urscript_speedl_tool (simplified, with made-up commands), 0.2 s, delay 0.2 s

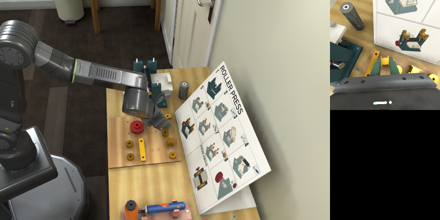R 48 900 679, 47 82 32, 56 0 -83, 22. Base. Camera 937, 4 77 63, 100 -5 0

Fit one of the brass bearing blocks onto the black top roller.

speedl(in_tool([0.043, 0.001, -0.053, 0.00, 0.00, 0.00]), a=5)
rq_move(255)
set_base([0.000, 0.000, 0.00])
